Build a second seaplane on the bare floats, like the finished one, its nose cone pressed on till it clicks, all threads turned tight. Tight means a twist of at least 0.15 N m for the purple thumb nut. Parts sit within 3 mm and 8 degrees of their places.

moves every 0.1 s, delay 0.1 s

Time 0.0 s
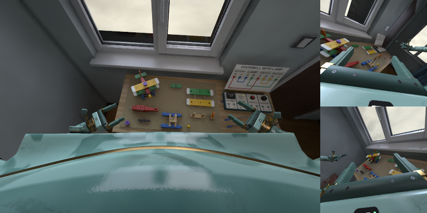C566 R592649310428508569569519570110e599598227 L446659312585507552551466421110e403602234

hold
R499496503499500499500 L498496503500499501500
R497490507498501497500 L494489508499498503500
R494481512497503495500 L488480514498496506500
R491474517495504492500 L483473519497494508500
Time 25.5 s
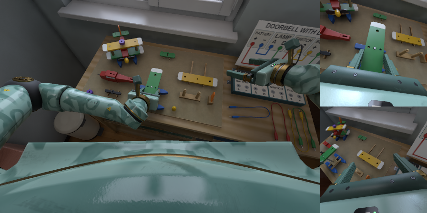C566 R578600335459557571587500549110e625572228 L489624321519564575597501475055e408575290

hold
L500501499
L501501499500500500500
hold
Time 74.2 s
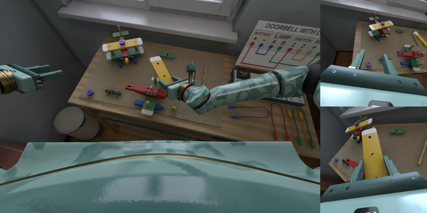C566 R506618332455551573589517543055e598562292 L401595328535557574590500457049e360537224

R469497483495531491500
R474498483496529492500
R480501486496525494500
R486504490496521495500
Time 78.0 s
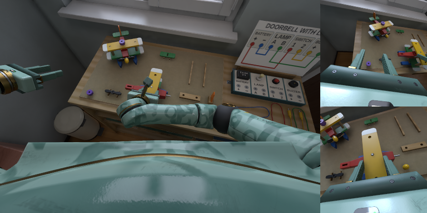C566 R488624322519565574597499476055e550594278 L401596328535557574590500457049e360537223

R500501499
hold
R501500499
hold
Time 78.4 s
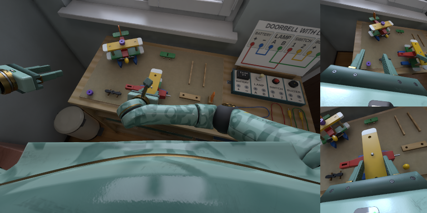C566 R488625321519565574597499476055e550594278 L401596328535557574590500457049e360537223

R501500500
R500500501
hold
R499500500
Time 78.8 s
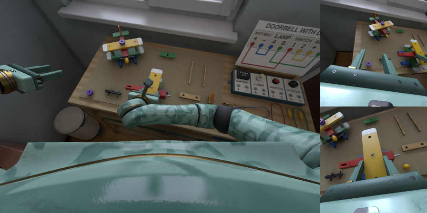C566 R489625322519565574597499476055e550594278 L401596328535557574590500457049e360537224

hold
R500500499
hold
R501501499
hold
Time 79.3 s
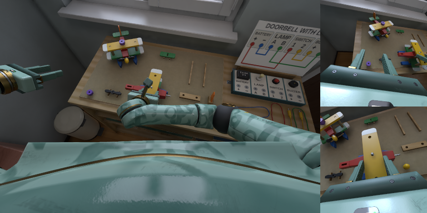C566 R488625321519565574597499476055e550594278 L401596328535557574590500457049e360537223

R501500500
hold
R500500501
R499500500
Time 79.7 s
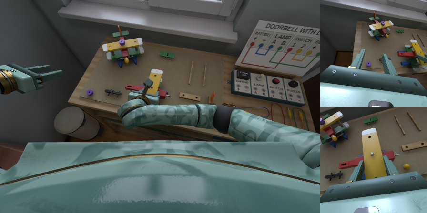C566 R489626321519565574597499476055e550594278 L401596328535557574590500457049e360537223

R500500499
hold
hold
R500501500
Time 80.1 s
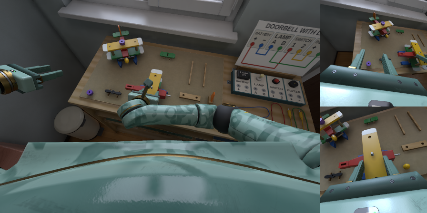C566 R488626321519565574597499476055e550594278 L401596328535557574590500457049e360537223

R500502500
R500502500
R500501500500501500515
hold
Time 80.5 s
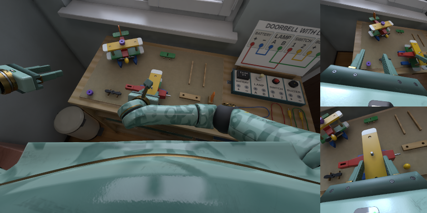C566 R488627322519565574597499476055e550594278 L401596328535557574590500457049e360537223

R500500499500500500500
hold
R500499499
R500492498
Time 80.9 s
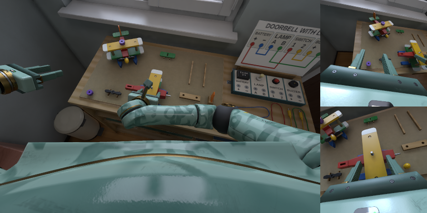C566 R488627321519565574597499475070e550594278 L401596328535557574590500457049e360537223

R499483496e498501498
R499475495e496503496
R499471495e493505492
R499474496e492505492
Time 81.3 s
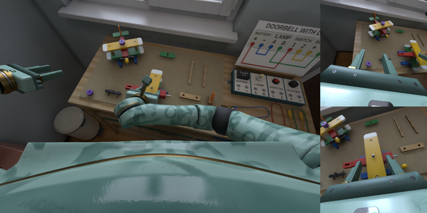C566 R488619320519565574597499476070e549595277 L401595328535557574590500457049e360537223

R500480498
R501489500
R500496500
hold
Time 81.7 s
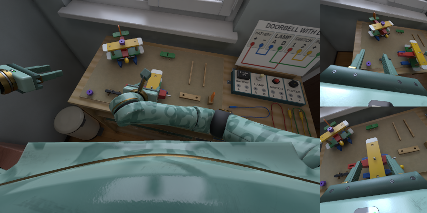C566 R488612319519565573597499476070e547596275 L401595328535557574590500457049e360537223

hold
R500499500
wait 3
B501502505
B503509519
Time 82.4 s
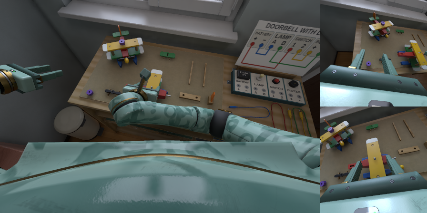C566 R488612319519565574597499475070e546596275 L401595328535557574590500457049e360537223

B506519537
B509527552
B510531560
B509530559
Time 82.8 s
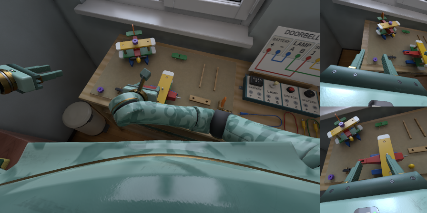C566 R488612319519565574597499476070e546596275 L401595328535557574590500457049e359537223

B508526552
B506519537
B503509519
hold
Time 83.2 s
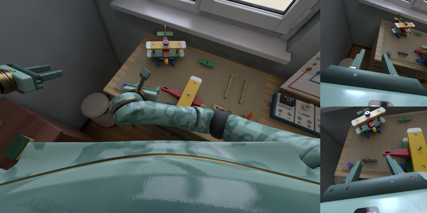C566 R488612319520565574597499475070e547596275 L401595328535557574590500457049e361537223

hold
hold
hold
hold
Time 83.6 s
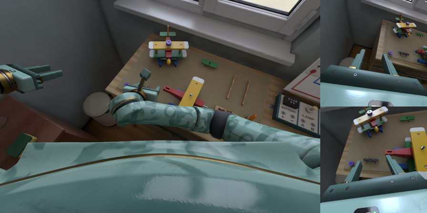C566 R488612319519565574597499475070e546596275 L401595328535557574590500457049e359537223

hold
hold
R506505504500501500500
R512511509499502500505
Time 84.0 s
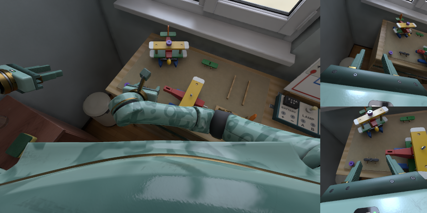C566 R488612319519565574597499475070e546596275 L401595328535557574590500457049e360537223

R522514515499503501500
R531514521498503501516
R540508529498504501500
R546503533499504501511
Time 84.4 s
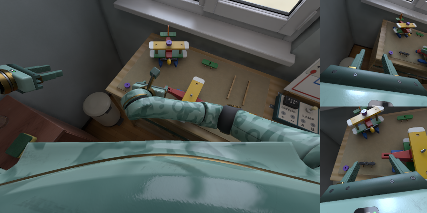C566 R497617325522566572596499472086e555594279 L401595328535557574590500457049e360537223

R549500535499503500500e544479519
R550500536498503500508
R549500536498504501500
R550499536499504501505
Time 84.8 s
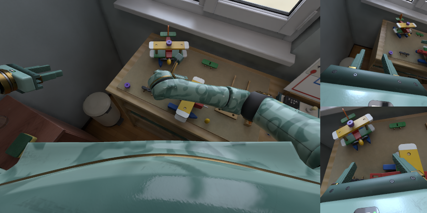C566 R517618340525568569594499467105e573586286 L401595328535557574590500457049e360537223

R550499536499504501500
R550499536499504500500
R549500536499503500500
R549500536498503501500
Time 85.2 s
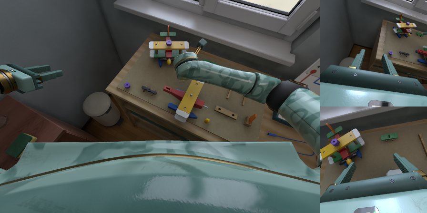C566 R538618355528569566592500461110e588577288 L401595328535557574590500457049e360537223

R549501535498504501500
R548505535499504501500
R544516532499503501500
R539527528499503500500
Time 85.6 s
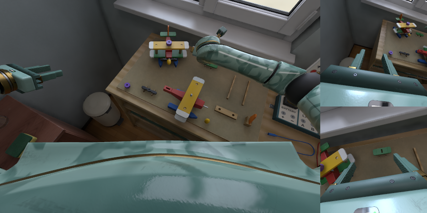C566 R560619371531571563590500456110e596570289 L401595328535557574590500457049e360537223

R528534520499502500500
R517536512500502500500
R509530505500501500500
R504521502
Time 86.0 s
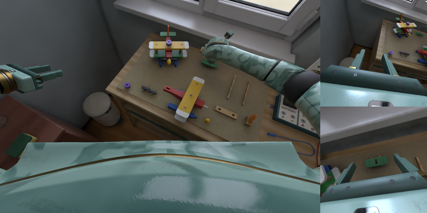C566 R573632380533572561588499453110e593571290 L401595328535557574590500457049e360537223

R501511501
R499505500
R499501499
hold
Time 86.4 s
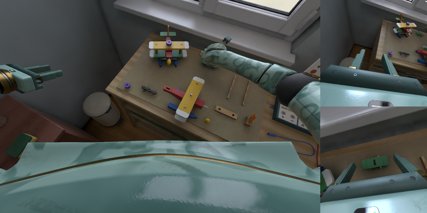C566 R574638381533572561588499453110e591572290 L401595328535557574590500457049e360537223

hold
hold
R501507502
R501514504
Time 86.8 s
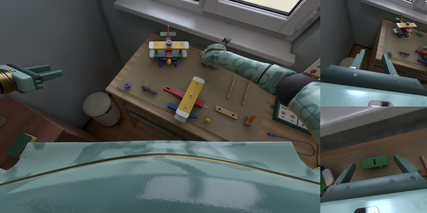C566 R574639381533572561588500453110e591573290 L401595328535557574590500457049e360537223

R501518505
R503519505
R503516504
R502512503
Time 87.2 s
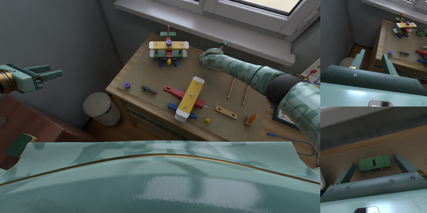C566 R575646383533572561588499453110e586575291 L401595328535557574590500457049e360537223

R501506502
hold
hold
R500499499500500500460
R500499500500500500460
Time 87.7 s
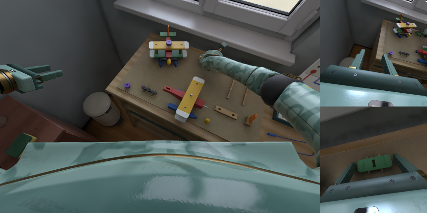C566 R575649384533572561588499453110e582575292 L401595328535557574590500457049e360537223

R500500500500500500460
hold
hold
R501499499500500500490
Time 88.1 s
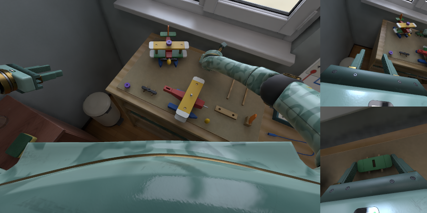C566 R575649384533572561588499453095e582575292 L401595328535557574590500457049e360537223

R501499499500500500490
R500500500500500500490
hold
hold
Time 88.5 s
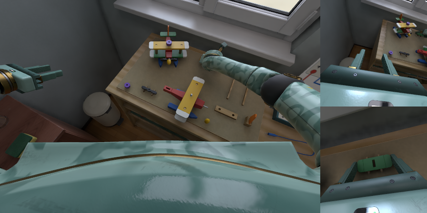C566 R575649384533572561588499453095e583575292 L401595328535557574590500457049e360537223

hold
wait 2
R500491499
R499482499500498500500
R497471498500495501500e525486498
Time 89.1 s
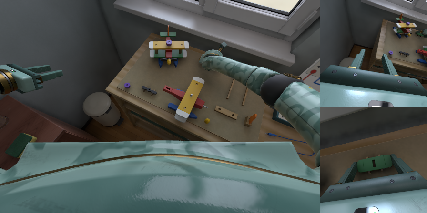C566 R575648384533572561588499453095e583575291 L401595328535557574590500457049e360537223

R495462496500492500500
R492453494500488500500
R487448490500485500500
R476455481500479500500
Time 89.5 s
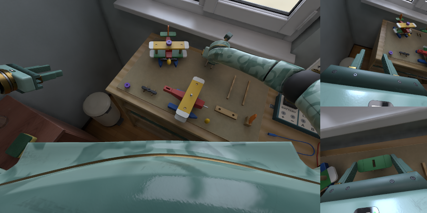C566 R573632382526572564593499463095e596568290 L401595328535557574590500457049e360537223

R464468472500473500500
R456484465500469501500
R452494460499467501500
R450499458499467500500
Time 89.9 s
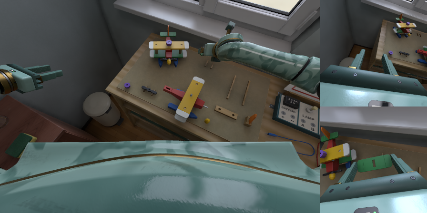C566 R559618372501572569600500499095e608562284 L401595328535557574590500457049e360537223

R449500457500467500500
R449501456500467501500
R451500456500467501500
R453500457500468501500
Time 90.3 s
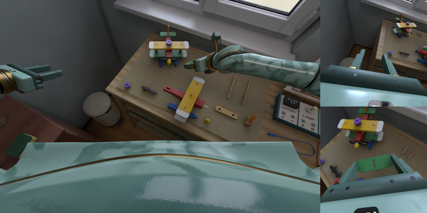C566 R538618354469572562589499545095e613560280 L401595328535557574590500457049e360537223

R456503459499470501500
R464508466499473500500
R473514475500477500500
R483516484500484501500
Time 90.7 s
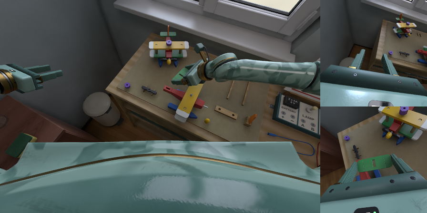C566 R520619338446572543563500578095e611557283 L401595328535557574590500457049e360537223

R490513490500489501500
R496508495
R499503498500498500500
hold
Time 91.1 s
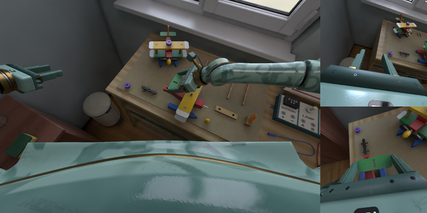C566 R515625333439572533548500588095e609557286 L401595328535557574590500457049e360537223

hold
hold
R494501498
R487502496
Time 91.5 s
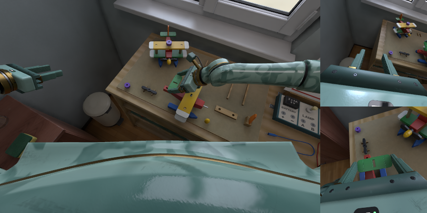C566 R515625333439572533548501588095e609557286 L401595328535557574590500457049e360537223

R483503494
R484504493
R488504495
R493506497500499500500
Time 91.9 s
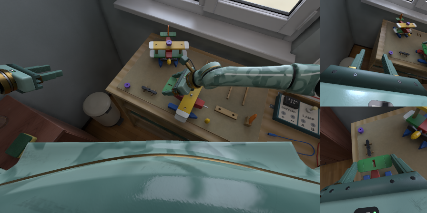C566 R508627331439572533548501588095e605561287 L401595328535557574590500457049e360537223

R497508499
R499508499
R500505499
hold
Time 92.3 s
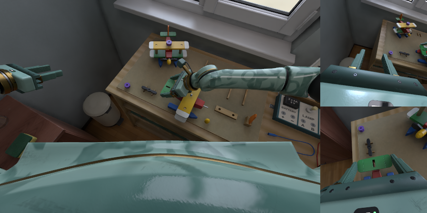C566 R507630330438572532547501588095e603563287 L401595328535557574590500457049e360537223

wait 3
R500501500
R500502500
R500503500
R500502500500500499515
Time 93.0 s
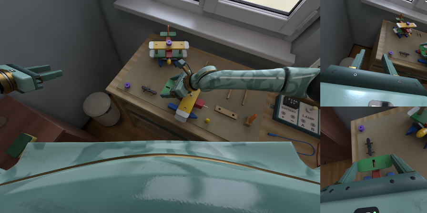C566 R507631331438572532547501588095e603564287 L401595328535557574590500457049e360537223

hold
R501500500
hold
R501499500
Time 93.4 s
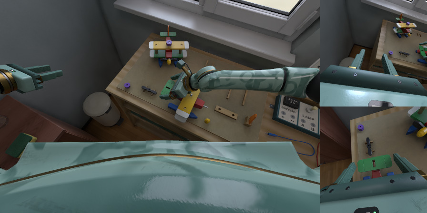C566 R507631331439572532547500588110e602564288 L401595328535557574590500457049e360537223

R501493499
R503486498
R504478497
R504472497
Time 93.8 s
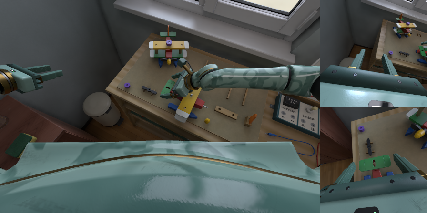C566 R508627330439572532547500588110e604562288 L401595328535557574590500457049e360537223

R503469498
R501471499
R500476500
R500483500
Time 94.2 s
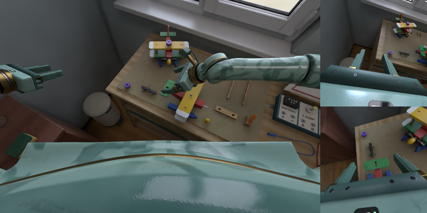C566 R509615330439572532547500588110e607555288 L401595328535557574590500457049e360537223

R500491500
hold
hold
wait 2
R507502505501503501500
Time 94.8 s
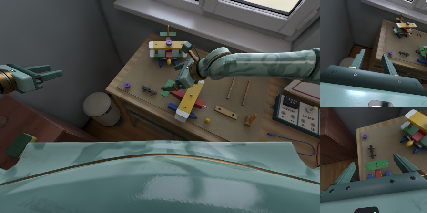C566 R509612330439572532547500588110e608552289 L401595328535557574590500457049e360537223

R515506512501507501494
R527510516501511501500
R538510517502515500477
R551508510503518500500
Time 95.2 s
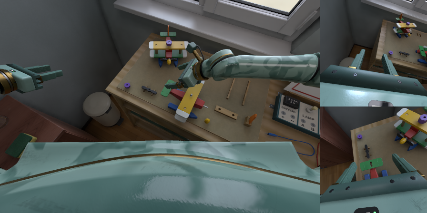C566 R515614334441571539555500584104e611554285 L401595328535557574590500457049e360537223

R559504501503520501475
R564501495503521501500
R565500491503521501480
R564500487503522501500
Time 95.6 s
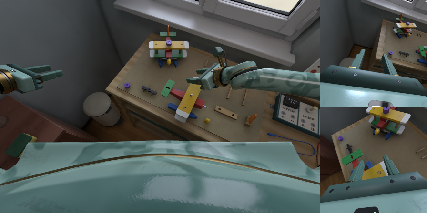C566 R539616335455569556576497565056e623555269 L401595328535557574590500457049e360537223

R562500483503523501492
R560499477503524501500
R558499471503525501500
R555500465503526501500
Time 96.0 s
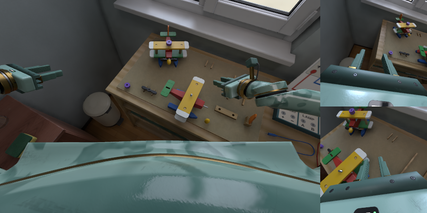C566 R566616328475566571593496536028e632550249 L401595328535557574590500457049e360537223

R553501461503527501500
R550503458504527501500
R547507456504528501500
R540519456503527501500
